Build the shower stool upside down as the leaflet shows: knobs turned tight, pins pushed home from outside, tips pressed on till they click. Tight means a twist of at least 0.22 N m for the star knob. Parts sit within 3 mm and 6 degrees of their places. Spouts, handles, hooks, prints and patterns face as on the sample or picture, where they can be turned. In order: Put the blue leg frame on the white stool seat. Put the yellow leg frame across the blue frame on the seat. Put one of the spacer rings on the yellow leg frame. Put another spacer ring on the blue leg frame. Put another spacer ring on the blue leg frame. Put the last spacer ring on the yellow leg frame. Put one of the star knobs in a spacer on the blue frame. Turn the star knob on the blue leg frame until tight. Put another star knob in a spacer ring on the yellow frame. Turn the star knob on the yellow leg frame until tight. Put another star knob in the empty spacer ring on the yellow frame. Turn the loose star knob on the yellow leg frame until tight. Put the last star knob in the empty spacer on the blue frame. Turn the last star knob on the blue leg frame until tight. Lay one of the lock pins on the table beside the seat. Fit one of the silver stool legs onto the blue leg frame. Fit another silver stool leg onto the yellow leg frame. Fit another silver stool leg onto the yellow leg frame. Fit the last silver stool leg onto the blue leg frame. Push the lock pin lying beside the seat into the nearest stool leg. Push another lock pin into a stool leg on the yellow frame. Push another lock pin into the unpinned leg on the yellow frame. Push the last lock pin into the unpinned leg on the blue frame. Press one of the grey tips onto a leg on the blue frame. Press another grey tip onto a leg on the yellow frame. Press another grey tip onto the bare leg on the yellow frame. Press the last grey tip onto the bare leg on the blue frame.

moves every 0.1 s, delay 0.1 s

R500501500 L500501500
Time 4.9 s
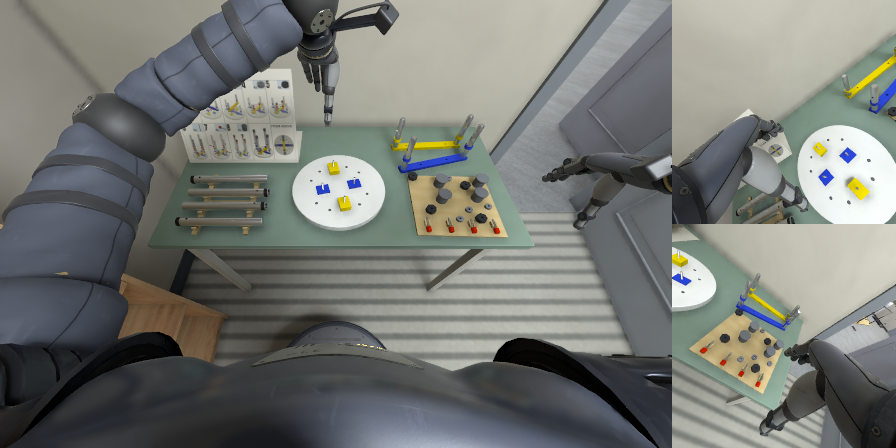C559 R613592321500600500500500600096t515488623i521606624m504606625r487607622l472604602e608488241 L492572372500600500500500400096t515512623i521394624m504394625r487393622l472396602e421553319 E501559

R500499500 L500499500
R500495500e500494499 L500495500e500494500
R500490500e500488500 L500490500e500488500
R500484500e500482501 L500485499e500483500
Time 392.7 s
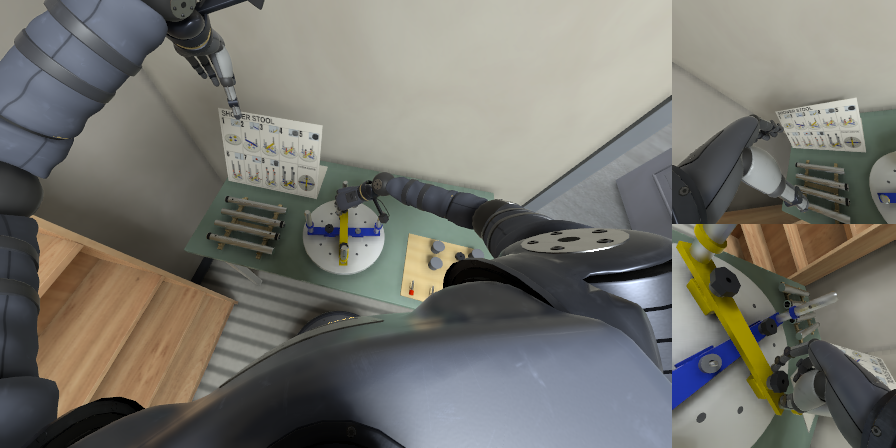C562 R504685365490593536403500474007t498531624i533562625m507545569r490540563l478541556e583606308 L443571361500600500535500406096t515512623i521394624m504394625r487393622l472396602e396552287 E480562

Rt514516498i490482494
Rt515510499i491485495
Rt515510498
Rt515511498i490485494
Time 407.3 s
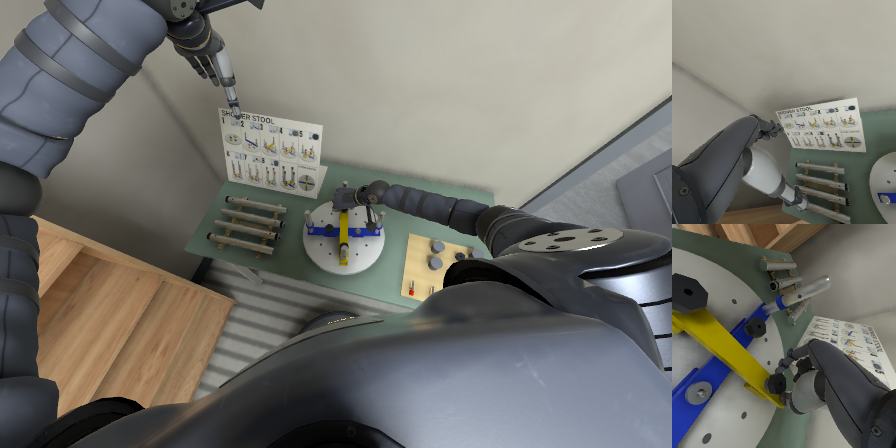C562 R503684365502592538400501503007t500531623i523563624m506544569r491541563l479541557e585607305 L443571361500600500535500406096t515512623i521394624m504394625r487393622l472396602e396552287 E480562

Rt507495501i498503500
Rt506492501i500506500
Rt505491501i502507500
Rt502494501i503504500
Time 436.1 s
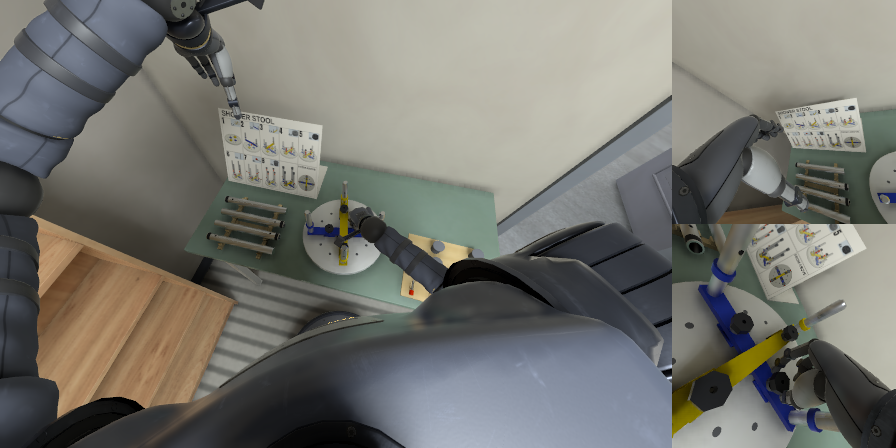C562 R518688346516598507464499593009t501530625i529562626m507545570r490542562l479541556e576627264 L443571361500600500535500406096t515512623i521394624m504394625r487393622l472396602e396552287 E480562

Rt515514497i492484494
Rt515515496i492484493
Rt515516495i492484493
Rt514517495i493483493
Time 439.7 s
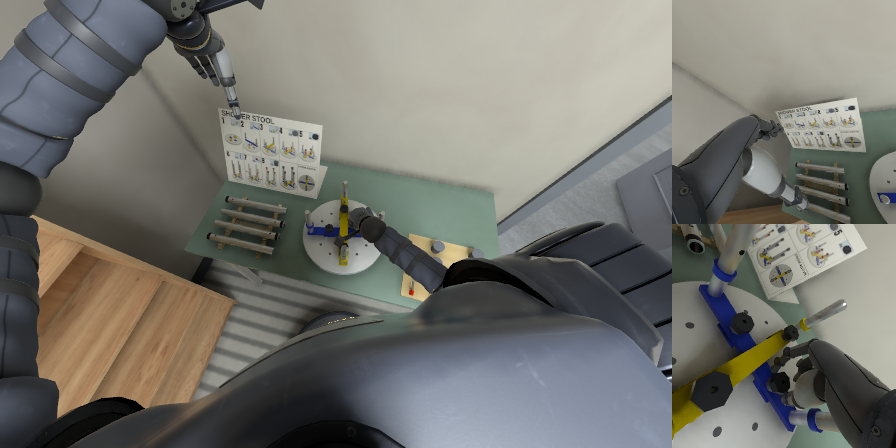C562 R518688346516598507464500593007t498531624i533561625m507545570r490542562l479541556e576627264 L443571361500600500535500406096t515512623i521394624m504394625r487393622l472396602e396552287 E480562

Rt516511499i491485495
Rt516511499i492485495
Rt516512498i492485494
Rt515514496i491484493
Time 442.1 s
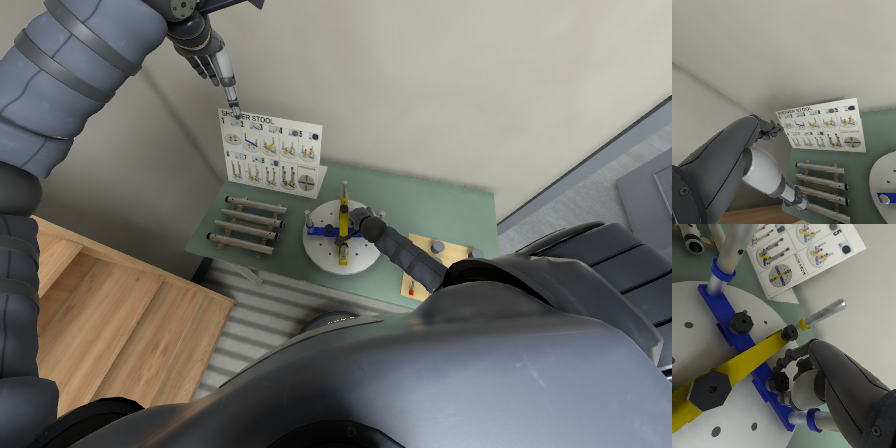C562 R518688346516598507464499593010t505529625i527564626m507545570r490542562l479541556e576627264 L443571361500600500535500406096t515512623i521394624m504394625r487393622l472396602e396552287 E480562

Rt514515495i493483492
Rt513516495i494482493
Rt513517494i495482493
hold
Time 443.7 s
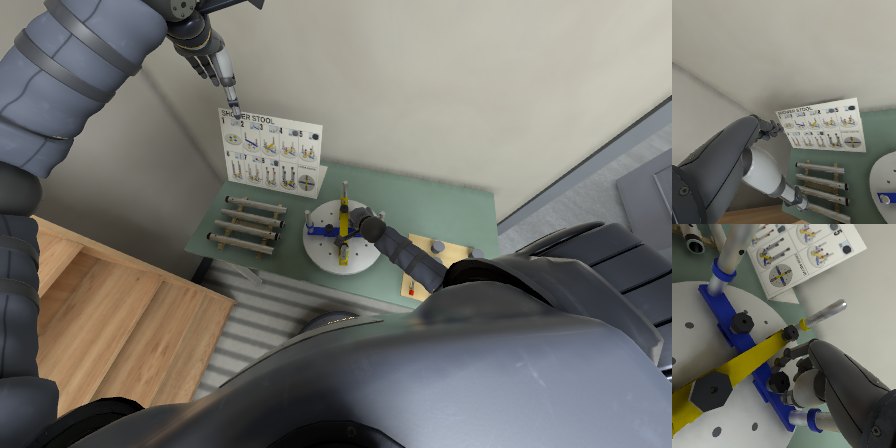C562 R518688346516598507464500593006t499532625i532561626m507545570r490542562l479541556e576627264 L443571361500600500535500406096t515512623i521394624m504394625r487393622l472396602e396552287 E480562

Rt516511498i491485494
Rt516512497i490484493
Rt515514496i491484493
Rt514515496i491483493
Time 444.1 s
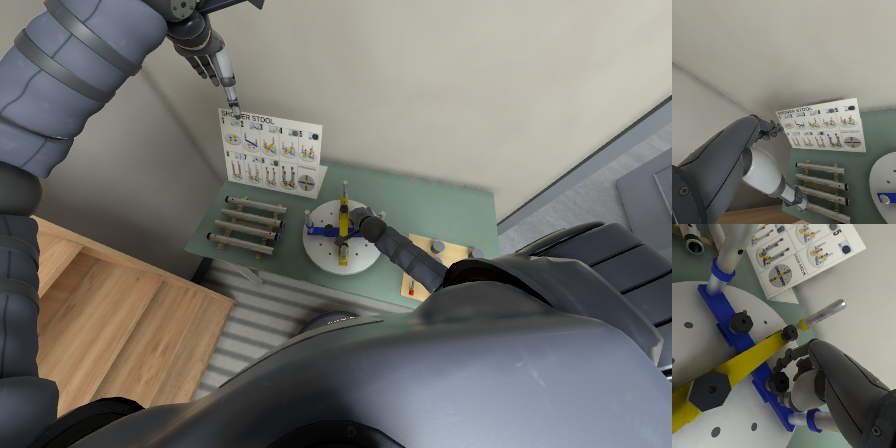C562 R518688346516598507464499593011t505529625i526564626m507545570r490542562l479541556e576627264 L443571361500600500535500406096t515512623i521394624m504394625r487393622l472396602e396552287 E480562

Rt513516495i493483493
Rt513517495
Rt512518494i497482493
Ri499482494
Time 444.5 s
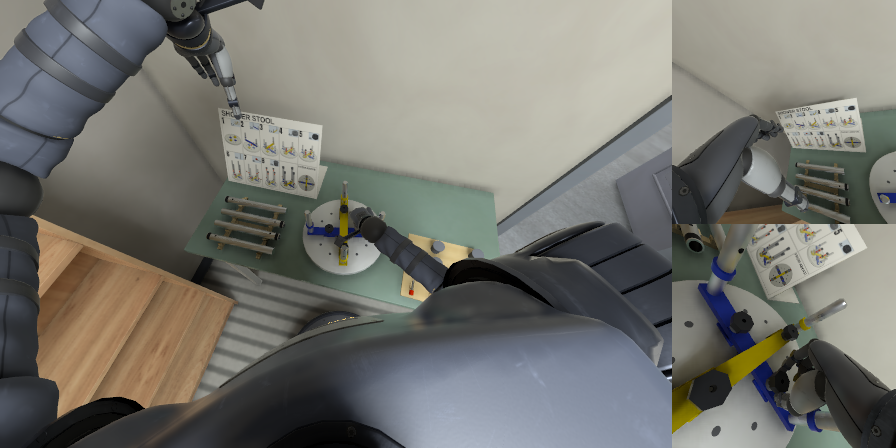C562 R518688346516598507464500593013t510527624i517565626m507545570r490542562l479541556e576627264 L443571361500600500535500406096t515512623i521394624m504394625r487393622l472396602e396552287 E480562

Rt504496500i497502500
Rt503494500i500505500
Rt501495500i502505500
R499501500t494498500i508502500
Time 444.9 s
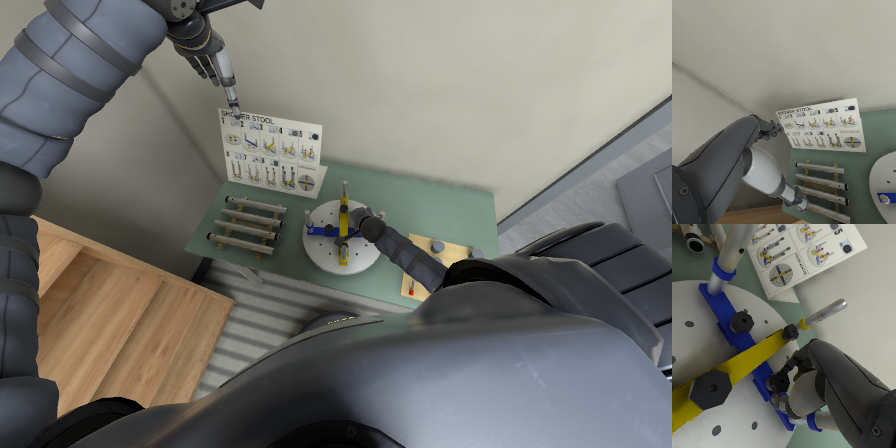C562 R518688346516598506464500593020t514522624i516569625m507545570r490542562l479541556e576627264 L443571361500600500535500406096t515512623i521394624m504394625r487393622l472396602e396552287 E480562

Rt486503500i513497500
Rt483508500i515492500
Rt489509500i510491499
Rt499512500i501489498
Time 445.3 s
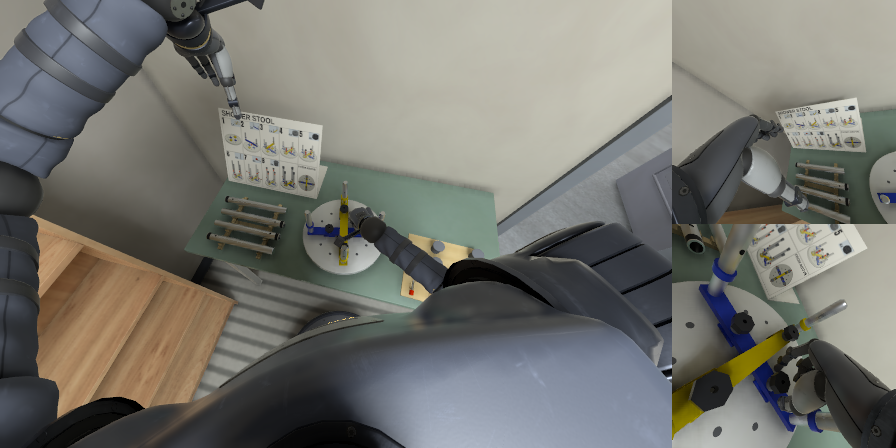C562 R518688346516598507464500593014t498525624i531565626m507545570r490542562l479541556e576627264 L443571361500600500535500406096t515512623i521394624m504394625r487393622l472396602e396552287 E480562

Rt510515499i494486496
Rt514517498i490482494
Rt516511499i491485495
Ri491485495
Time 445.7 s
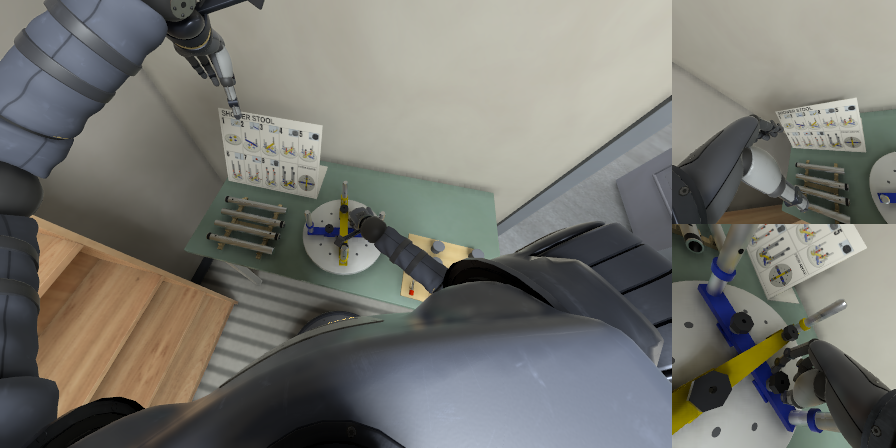C562 R518688346516598507464499593006t499532624i531561625m507545570r490542562l479541556e576627264 L443571361500600500535500406096t515512623i521394624m504394625r487393622l472396602e396552287 E480562

Rt516511498i491485494
Rt515513497i491484493
Rt514514496i491484493
Rt514515495
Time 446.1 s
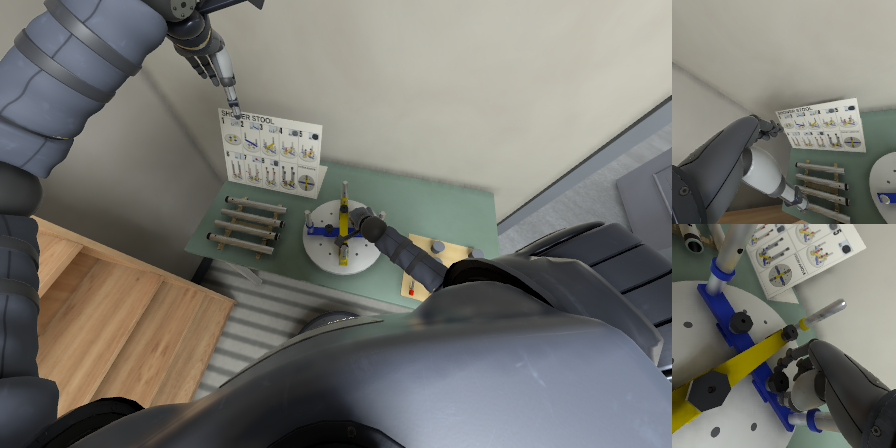C562 R518688346516598507464499593011t506529625i524564626m507545570r490542562l479541556e576627264 L443571361500600500535500406096t515512623i521394624m504394625r487393622l472396602e396552287 E480562

Ri494483493
Rt513517494
Ri498482494
Rt505498500i498502500
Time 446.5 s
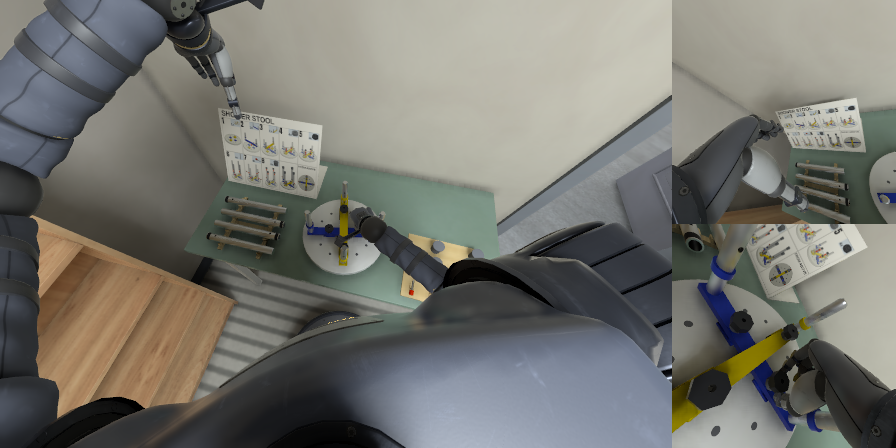C562 R518688346516598506464500593013t511527624i516565625m507545570r490542562l479541556e576627264 L443571361500600500535500406096t515512623i521394624m504394625r487393622l472396602e396552287 E480562

Rt503495500i499505500
Rt502494500i500505500
Rt497497500i505503500
Rt489501500i511499500
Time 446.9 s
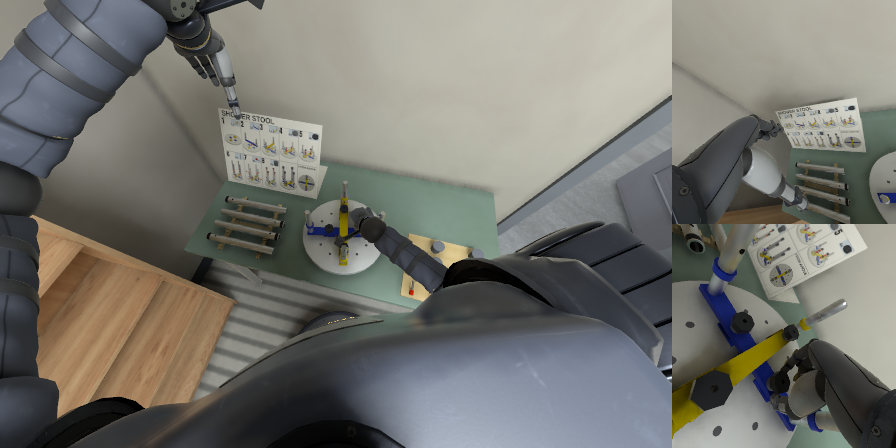C562 R518688346516598507464500593021t513521624i517570625m507545570r490542562l479541556e576627264 L443571361500600500535500406096t515512623i521394624m504394625r487393622l472396602e396552287 E480562

Rt484506500i515494500
Rt485509500i513492500
Rt495510500i505490499
Rt506514499i496487497
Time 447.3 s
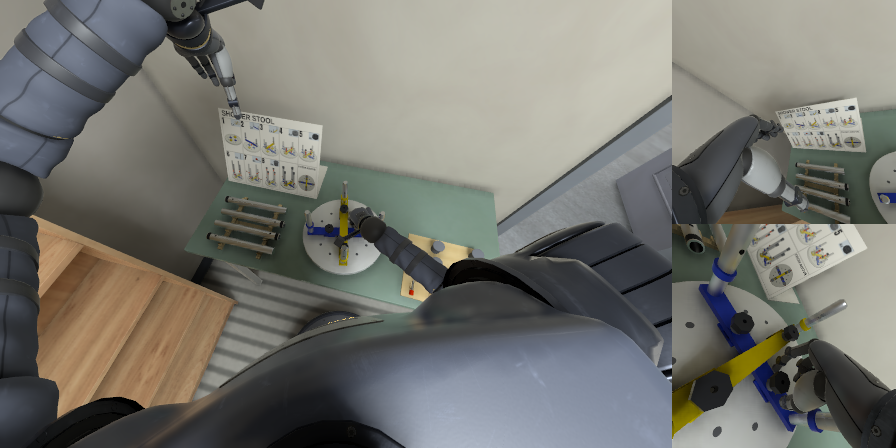C562 R518688346516598507464500593012t496527624i532564625m507545570r490542562l479541556e576627264 L443571361500600500535500406096t515512623i521394624m504394625r487393622l472396602e396552287 E480562

Rt514517498i491483495
Rt516511499i491484495
Ri491485495
Rt515511499i491485494
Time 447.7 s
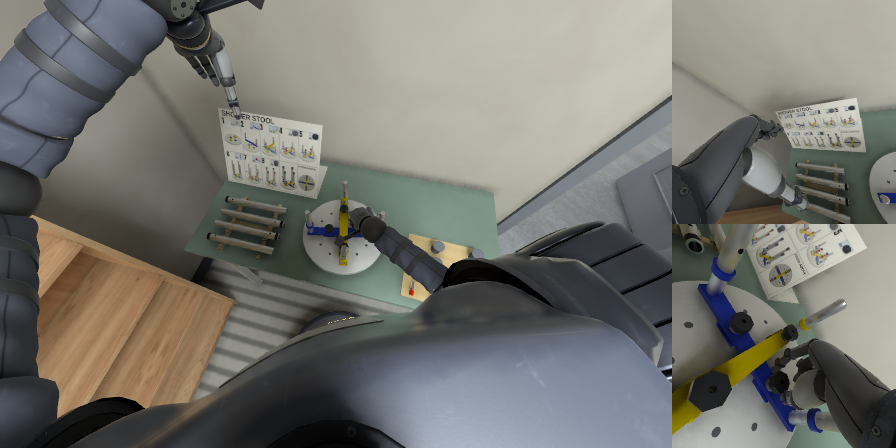C562 R518688346516598507464499593007t501531624i531562626m507545570r490542562l479541556e576627264 L443571361500600500535500406096t515512623i521394624m504394625r487393622l472396602e396552287 E480562

Rt514512497i491484493
Rt514514496i492484493
Rt514515495i492483493
Rt514516495i493483493
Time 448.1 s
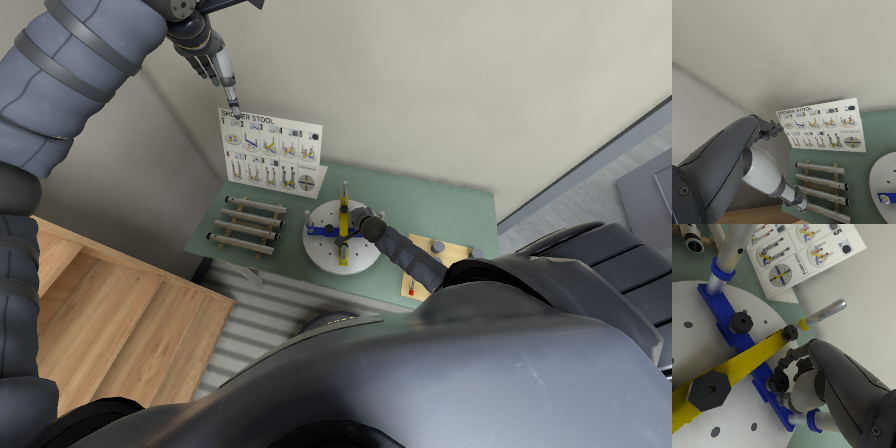C562 R518688346516598507464499593011t506528624i523564626m507545570r490542562l479541556e576627264 L443571361500600500535500406096t515512623i521394624m504394625r487393622l472396602e396552287 E480562

hold
Rt512518495i497482494
Rt505498500i497501500
Rt504496500i498503500
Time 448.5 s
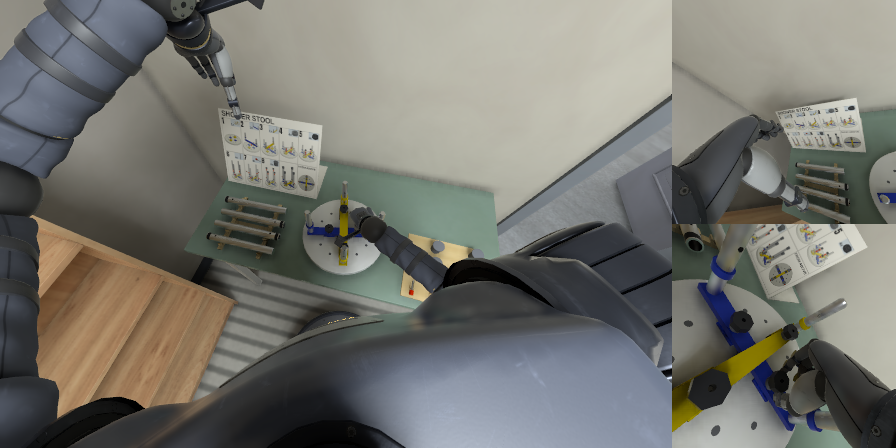C562 R518688346516598506464500593014t512526624i515565625m507545570r490542562l479541556e576627264 L443571361500600500535500406096t515512623i521394624m504394625r487393622l472396602e396552287 E480562

Rt503494500i500505500
Rt499496500i503504500
Rt492500500i509501500
Rt485505500i514496500
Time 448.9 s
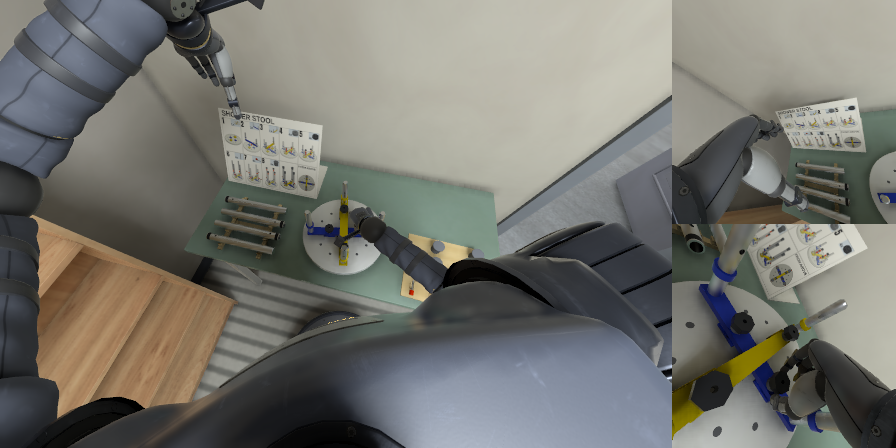C562 R518688346516598507464500593022t513521624i517570626m507545570r490542562l479541556e576627264 L443571361500600500535500406096t515512623i521394624m504394625r487393622l472396602e396552287 E480562

Rt485509500i515492500
Rt491509499i509491499
Rt502512500i500488498
Rt511515499i492484496
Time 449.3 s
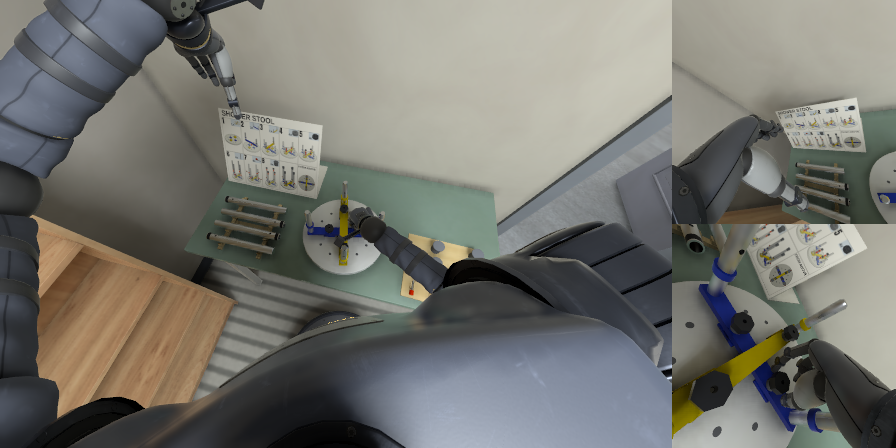C562 R518688346516598507464500593007t497531624i533562625m507545570r490542562l479541556e576627264 L443571361500600500535500406096t515512623i521394624m504394625r487393622l472396602e396552287 E480562

Rt514517498i490482494
Rt516511499i491485495
Rt516511499i491485494
Rt516512498i490485494
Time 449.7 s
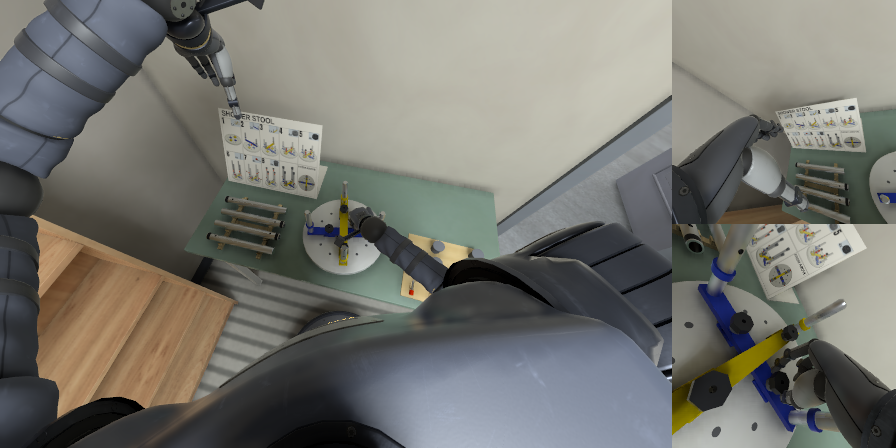C562 R518688346516598507464499593008t501530625i531562626m507545570r490542562l479541556e576627264 L443571361500600500535500406096t515512623i521394624m504394625r487393622l472396602e396552287 E480562

Rt515513497i491484493
Rt515515496i492484493
Rt514516495i493483493
Rt513516495i493482493
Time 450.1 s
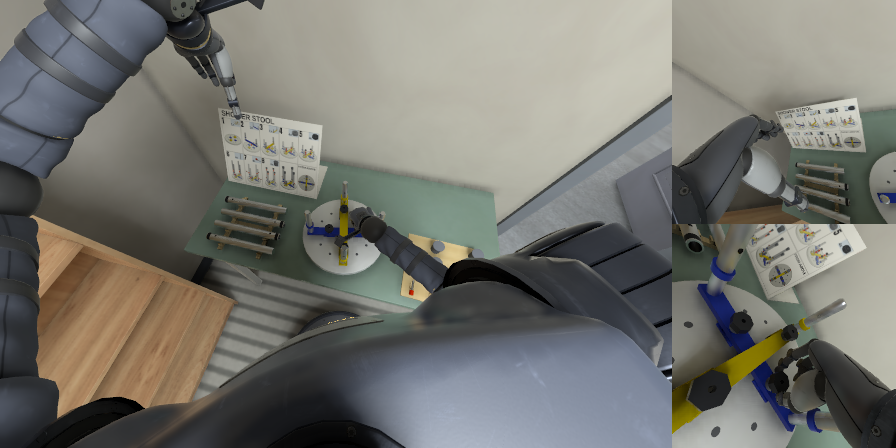C562 R518688346516598507464500593012t507528625i523565626m507545570r490542562l479541556e576627264 L443571361500600500535500406096t515512623i521394624m504394625r487393622l472396602e396552287 E480562

Rt513517494
hold
Rt504497500i498502500
Rt502494500i498505500
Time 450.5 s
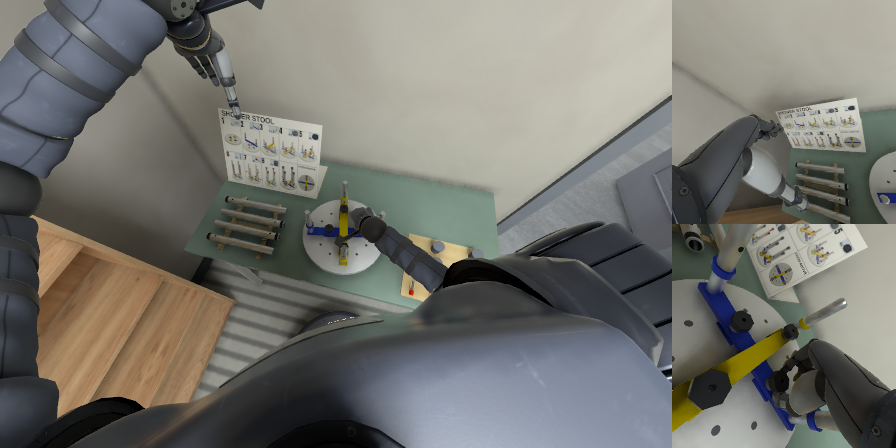C562 R518688346516598506464500593014t513526624i516566626m507545570r490542562l479541556e576627264 L443571361500600500535500406096t515512623i521394624m504394625r487393622l472396602e396552287 E480562

Rt501495500i500505500
Rt495498500i506502499
Rt488503500i513498500
Rt484507500i515493500
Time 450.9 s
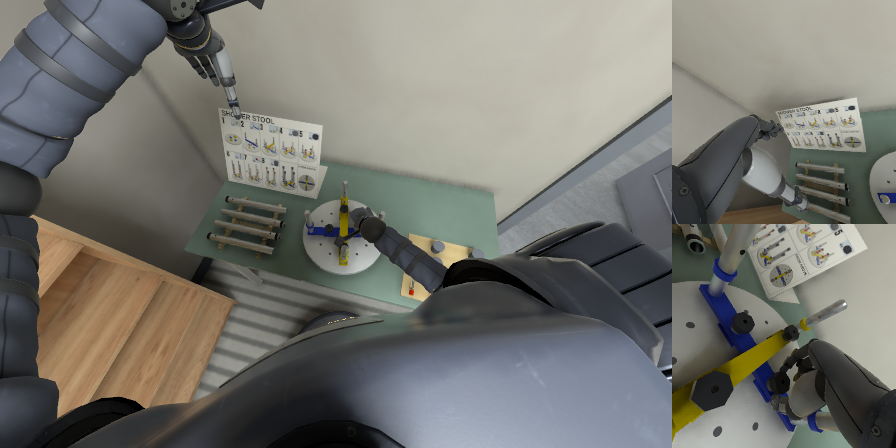C562 R518688346516598507464500593020t508522624i522569625m507545570r490542562l479541556e576627264 L444571361500600500535500406096t515512623i521394624m504394625r487393622l472396602e396552287 E480562

Rt487509500i511491500
Rt497510500i503490499
Rt508514499i495486497
Rt514517498i490482494
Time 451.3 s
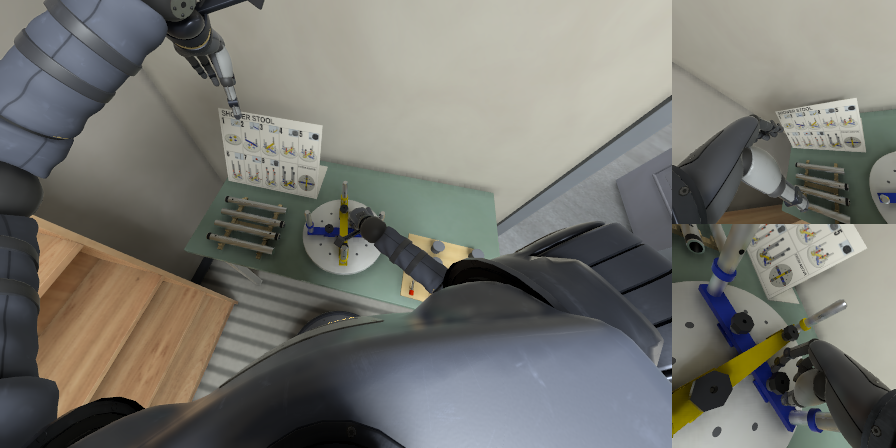C562 R518688346516598507464500593006t498532625i532561626m507545570r490542562l479541556e576627264 L443571361500600500535500406096t515512623i521394624m504394625r487393622l472396602e396552287 E480562

Rt516511499i491485495
Ri491485494
Rt515511498
Rt515513497i492484493
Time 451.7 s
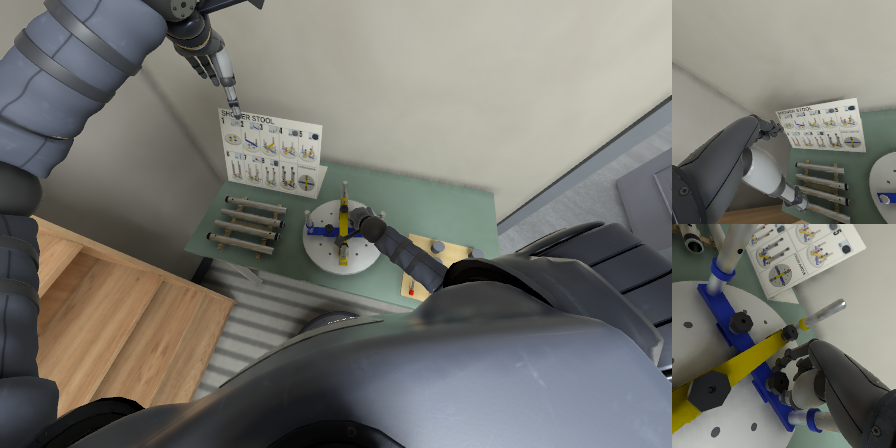C562 R518688346516598507464499593008t502530625i530562626m507545570r490542562l479541556e576627264 L443571361500600500535500406096t515512623i521394624m504394625r487393622l472396602e396552287 E480562

Rt515514496i492484493
Ri491483493
Rt514516495i492483493
Ri494482493
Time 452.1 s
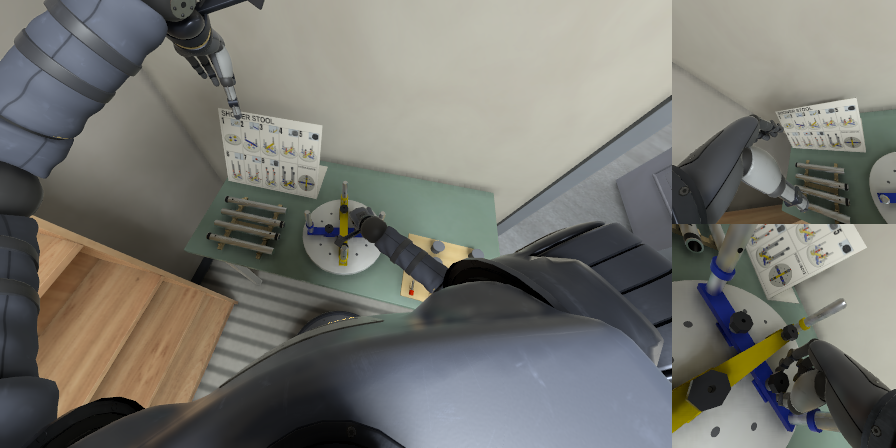C562 R518688346516598507464500593012t508528625i520565626m507545570r490542562l479541556e576627264 L443571361500600500535500406096t515512623i521394624m504394625r487393622l472396602e396552287 E480562

Rt512517494
Rt505498500i497501500
Rt504495500i499504500
Rt503494500i500505500
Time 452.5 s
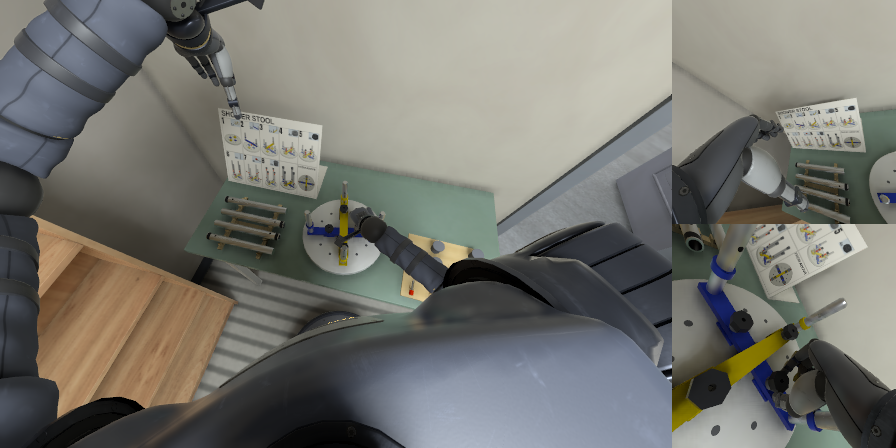C562 R518688346516598506464500593017t512524624i515567626m507545570r490542562l479541556e576627264 L443571361500600500535500406096t515512623i521394624m504394625r487393622l472396602e396552287 E480562

Rt498497500i504503500
Rt490501500i510500500
Rt485506500i515495500
Rt485508500i514492500
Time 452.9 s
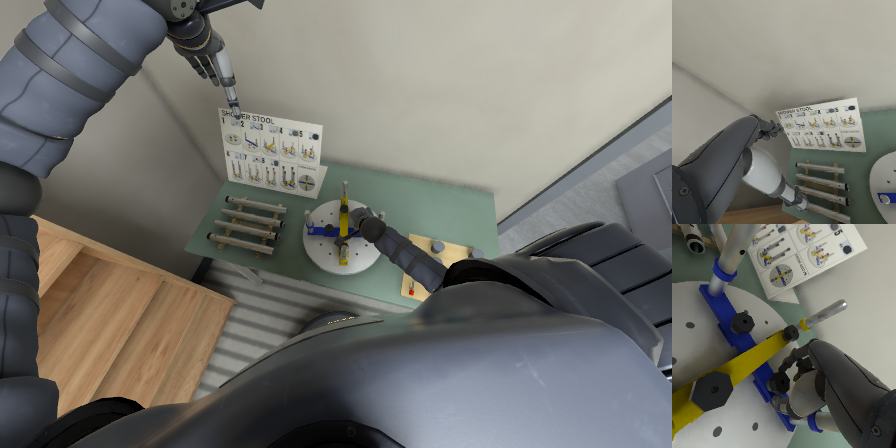C562 R518688346516598507464500593020t507522624i522569626m507545570r490542562l479541556e576627264 L443571361500600500535500406096t515512623i521394624m504394625r487393622l472396602e396552287 E480562

Rt493509500i507491499
Rt504513500i498488498
Rt512517498i491484495
Rt514517498i490482494
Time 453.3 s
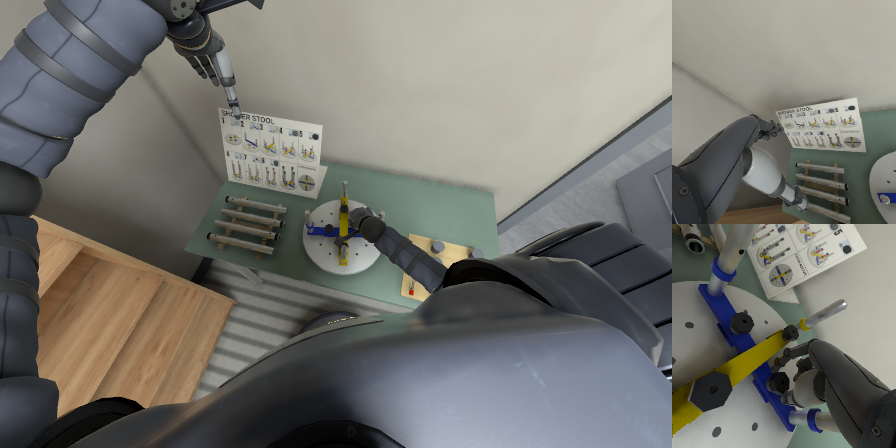C562 R518688346516598507464500593007t498531625i532561626m507545570r490542562l479541556e576627264 L443571361500600500535500406096t515512623i521394624m504394625r487393622l472396602e396552287 E480562

Rt516511499i491485495
Ri492485494
Rt516512497i491484493
Rt515513496i491484493
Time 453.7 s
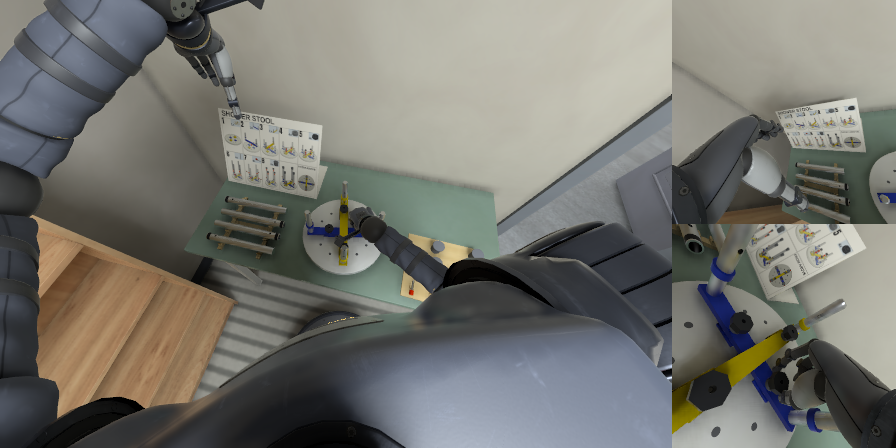C562 R518688346516598507464499593009t502530625i529563626m507545570r490542562l479541556e576627264 L443571361500600500535500406096t515512623i521394624m504394625r487393622l472396602e396552287 E480562

Rt515514495
Rt514515495i493483493
Rt513517495i495482493
Rt512518495
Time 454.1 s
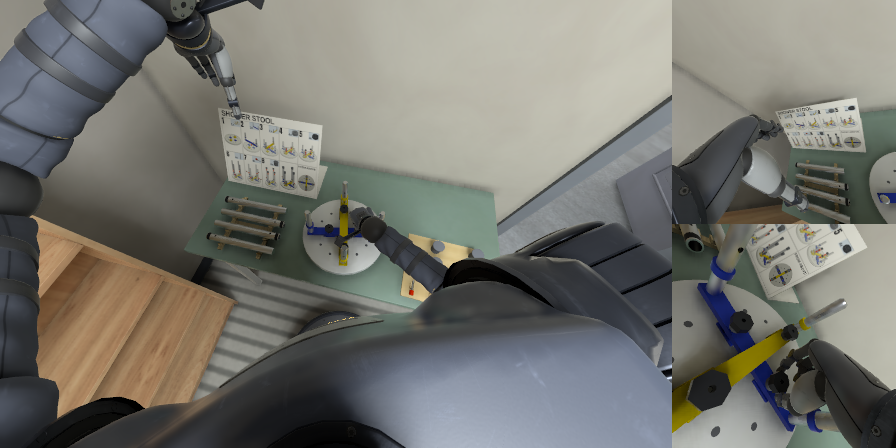C562 R518688346516598507464500593013t510527624i519565626m507545570r490542562l479541556e576627264 L443571361500600500535500406096t515512623i521394624m504394625r487393622l472396602e396552287 E480562

Ri499482494
Rt504497500i498503500
Rt503494500i499505500
Rt501494500i501505500
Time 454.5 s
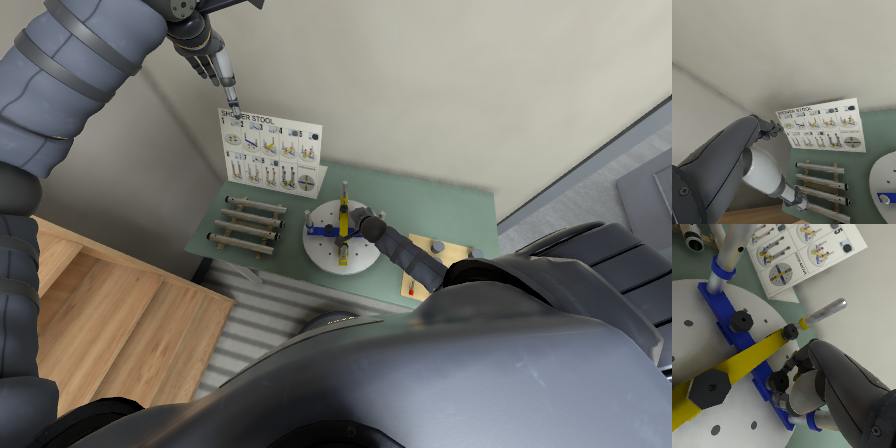C562 R518688346516598506464500593018t513524624i516568626m507545570r490542562l479541556e576627264 L443571361500600500535500406096t515512623i521394624m504394625r487393622l472396602e396552287 E480562

Rt494498500i507502500
R500501500t486503500i513497500
Rt484508500i515492500
Rt489509499i510491499
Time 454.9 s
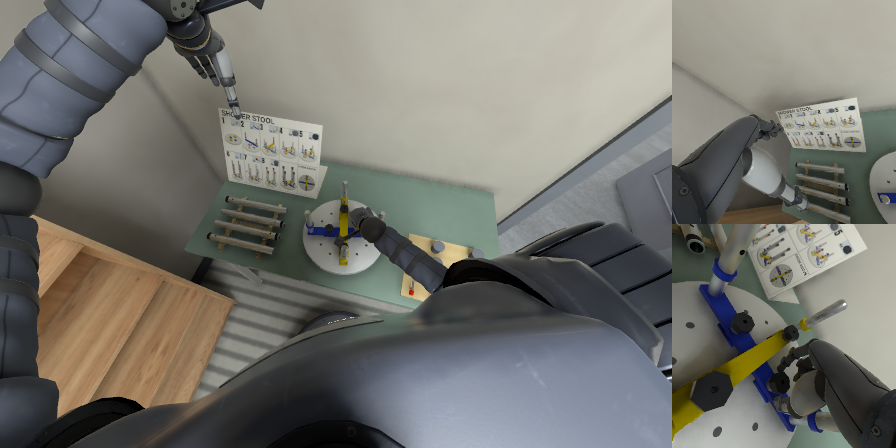C562 R518688346516598507464500593019t504522625i526568626m507545570r490542562l479541556e576627264 L443571361500600500535500406096t515512623i521394624m504394625r487393622l472396602e396552287 E480562

Rt499512499i501489498
Rt509515499i493485496
Rt514517498i490482494
Rt516511500i491485495
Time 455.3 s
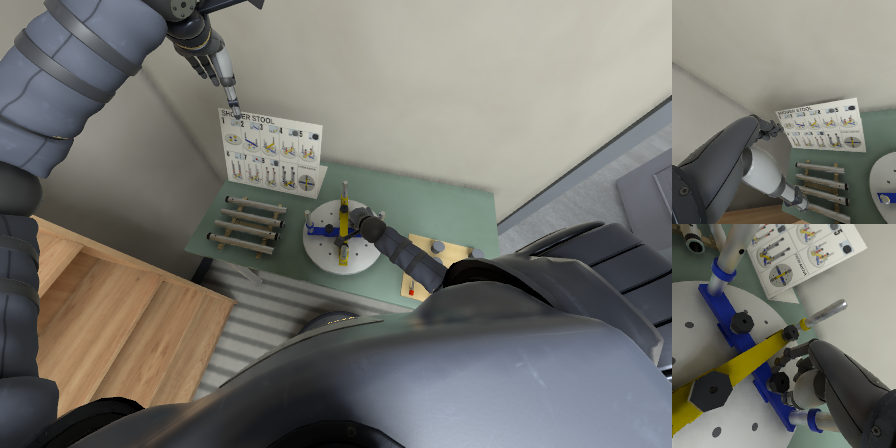C562 R518688346516598507464500593006t498532624i531561625m507545570r490542562l479541556e576627264 L443571361500600500535500406096t515512623i521394624m504394625r487393622l472396602e396552287 E480562

Rt516511499
Ri491485494
Rt515513496
Rt515514496i492484493
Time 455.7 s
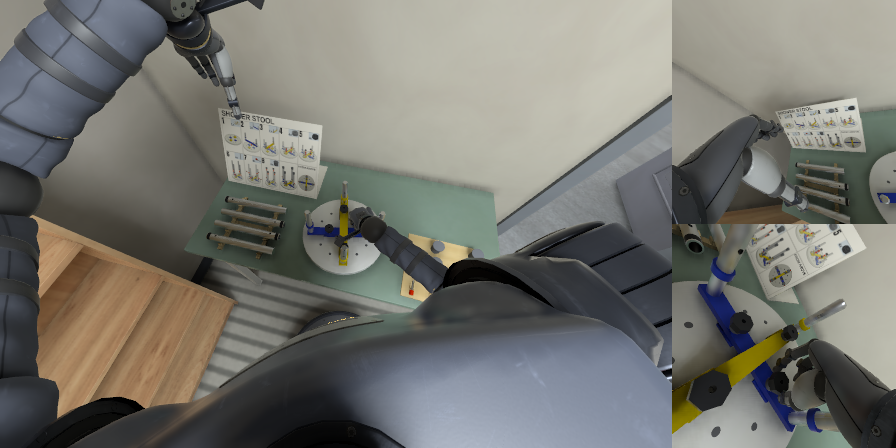C562 R518688346516598507464499593010t504529625i527564626m507545570r490542562l479541556e576627264 L443571361500600500535500406096t515512623i521394624m504394625r487393622l472396602e396552287 E480562

Rt515515495i493483493
Rt513516495i493482493
Rt513517494i495482493
hold
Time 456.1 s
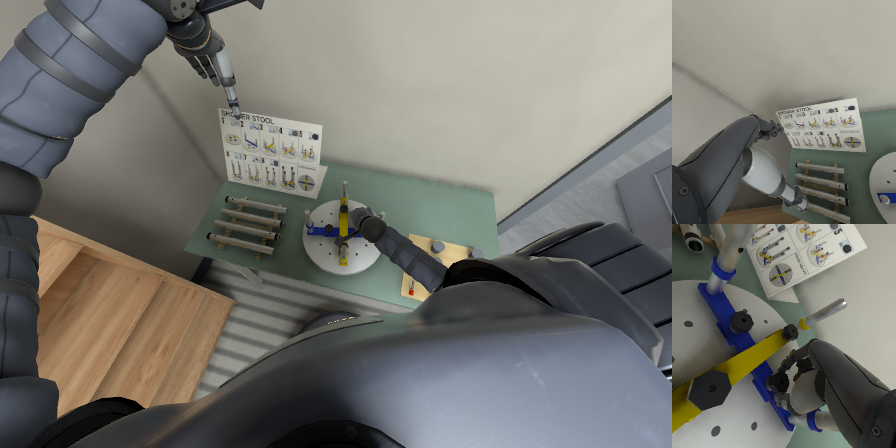C562 R518688346516598507464500593013t510527624i517565626m507545570r490542562l479541556e576627264 L443571361500600500535500406096t515512623i521394624m504394625r487393622l472396602e396552287 E480562

Rt504498500i498501500
Rt502495500i499504499
Rt501494500i500505499
Rt497497500i505503500
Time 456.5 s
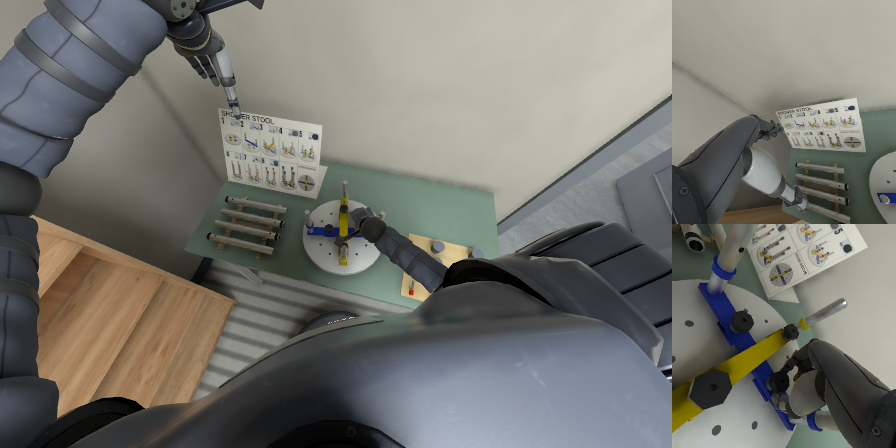C562 R518688346516598506464500593018t513523624i515568625m507545570r490542562l479541556e576627264 L443571361500600500535500406096t515512623i521394624m504394625r487393622l472396602e396552287 E480562

Rt489501500i511499500
Rt484506500i515494500
Rt486509500i513491500
Rt495510500i505490499
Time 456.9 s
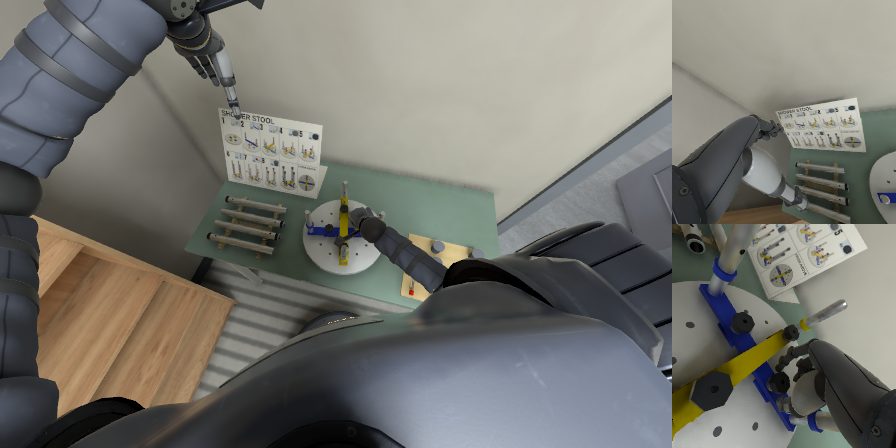C562 R518688346516598507464500593014t498526624i531565625m507545570r490542562l479541556e576627264 L443571361500600500535500406096t515512623i521394624m504394625r487393622l472396602e396552287 E480562

Rt506514500i496487498
Rt513517499i490483495
Rt516512499
Rt516511499i492485495
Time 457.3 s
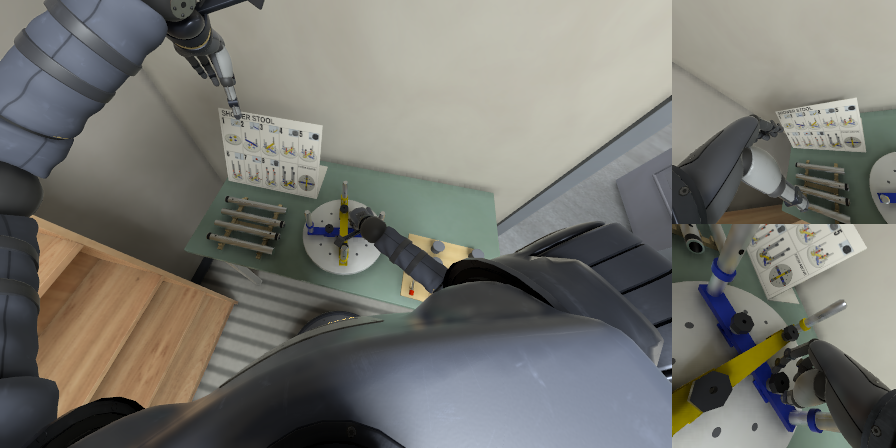C562 R518688346516598507464499593006t499532625i530562626m507545570r490542562l479541556e576627264 L443571361500600500535500406096t515512623i521394624m504394625r487393622l472396602e396552287 E480562

Rt516511498i492485494
Ri492484493
Rt514514496i491484493
Rt514515495
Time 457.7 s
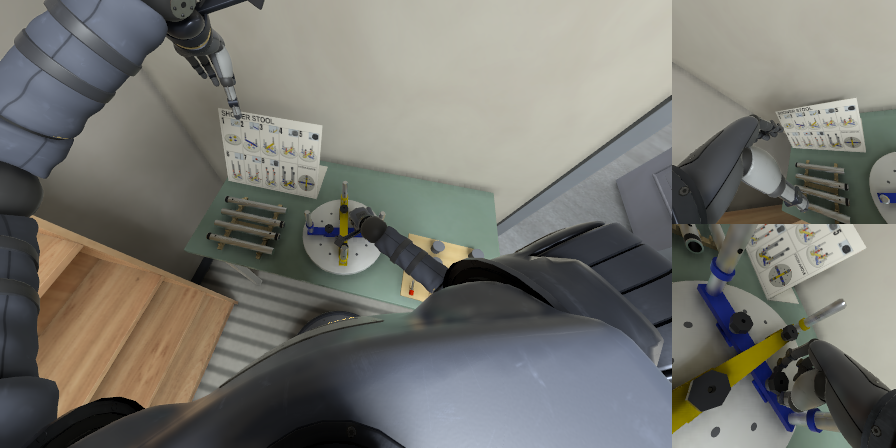C562 R518688346516598507464499593010t505529625i527564626m507545570r490542562l479541556e576627264 L443571361500600500535500406096t515512623i521394624m504394625r487393622l472396602e396552287 E480562

Rt514516495i493483493
Rt513517494
Ri497482494
Rt505498500i497500500
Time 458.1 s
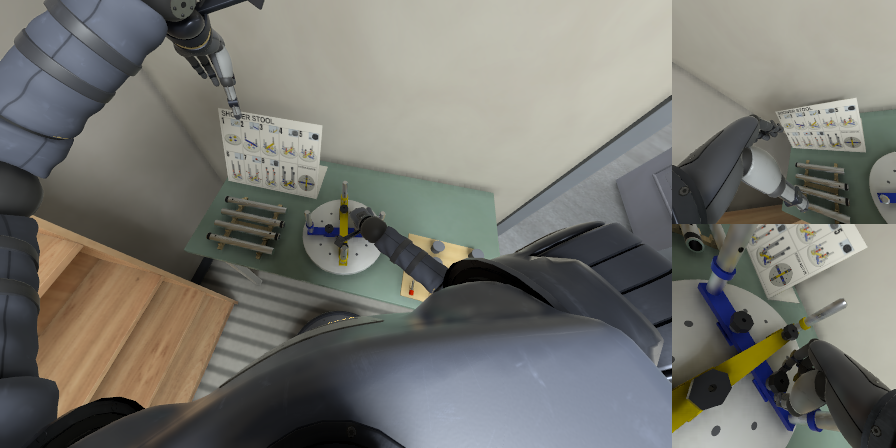C562 R518688346516598506464500593013t511527624i517565625m507545570r490542562l479541556e576627264 L443571361500600500535500406096t515512623i521394624m504394625r487393622l472396602e396552287 E480562

Rt504496500i498503500
Rt503494500i499505499
Rt499496500i502503499
Rt492500500i509500500
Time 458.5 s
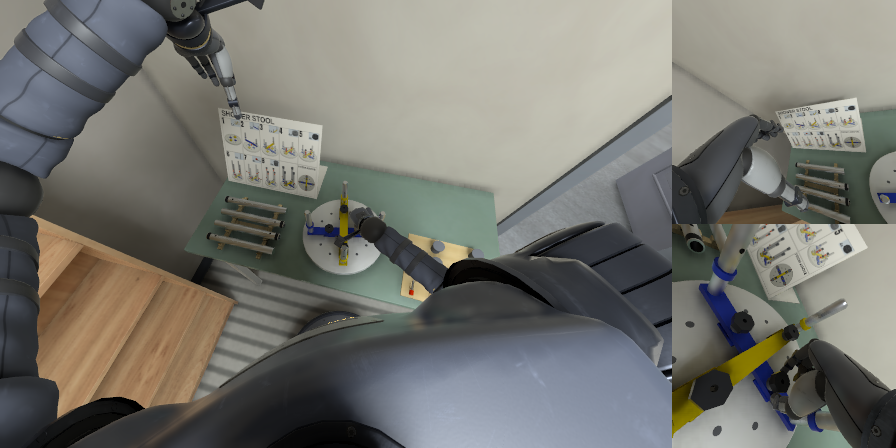C562 R518688346516598506464500593020t514522624i515569625m507545570r490542562l479541556e576627264 L443571361500600500535500406096t515512623i521394624m504394625r487393622l472396602e396552287 E480562

Rt485505500i514496500
Rt484508500i515492500
Rt491509500i509491500
Rt502512500i500489499
